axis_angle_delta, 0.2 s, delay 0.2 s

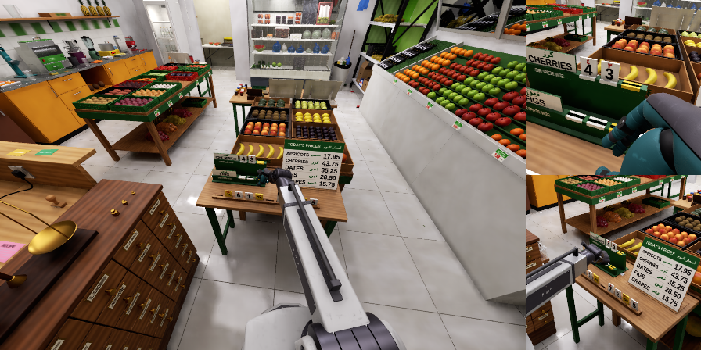R 718 208 148, 6 54 -84, 99 -11 0, 20, tips 15 30 122, 24 65 123, 6 65 123, -9 32 78, -18 32 71. Base. Camera 37 173 838, 73 1 -68, 2 -100 0

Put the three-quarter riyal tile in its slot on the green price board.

position: -2.0 -0.3 -4.5; rotation: -0.73 -0.10 0.68 0.7; gripper: 2.0; thumb: 0.0 0.0 0.0; index: 0.0 0.0 0.0; middle: 0.0 -0.1 0.0; ring: 0.0 -0.1 -0.1; little: 0.0 0.0 0.1
base: 0.0 0.0 0.0
